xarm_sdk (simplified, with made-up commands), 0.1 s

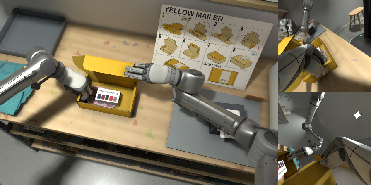R 614 120 187, 21 91 -36, -44 42 80, 2, tips 17 40 135, 24 60 135, 6 57 134, -11 46 60. L 539 308 55, 0 0 -100, 1 100 0, 4, tips 17 -42 133, 25 -62 135, 7 -62 135, -11 -47 60. Base. Camera 166 0 969, 43 8 -90, 22 -98 2
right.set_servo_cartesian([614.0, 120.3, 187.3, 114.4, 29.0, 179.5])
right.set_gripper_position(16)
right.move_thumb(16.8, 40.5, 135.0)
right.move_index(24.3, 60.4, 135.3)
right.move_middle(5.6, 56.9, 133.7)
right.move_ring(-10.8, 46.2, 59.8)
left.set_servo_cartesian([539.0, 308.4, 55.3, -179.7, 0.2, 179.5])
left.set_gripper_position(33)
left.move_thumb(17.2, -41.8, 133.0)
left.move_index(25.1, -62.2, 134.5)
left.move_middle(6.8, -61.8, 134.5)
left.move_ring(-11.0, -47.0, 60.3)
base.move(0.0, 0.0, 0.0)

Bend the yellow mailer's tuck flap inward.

right.set_servo_cartesian([613.1, 120.3, 193.5, 114.9, 15.7, 179.6])
right.move_thumb(17.3, 42.0, 134.4)
right.move_index(24.3, 61.4, 135.2)
right.move_middle(5.6, 58.3, 133.7)
right.move_ring(-10.8, 45.9, 60.2)
left.set_servo_cartesian([539.0, 308.4, 55.8, -179.7, 0.2, 179.5])
left.set_gripper_position(0)
left.move_thumb(17.7, -64.9, 123.0)
left.move_index(23.2, -51.0, 130.1)
left.move_middle(5.9, -49.8, 128.7)
left.move_ring(-11.0, -46.4, 61.0)
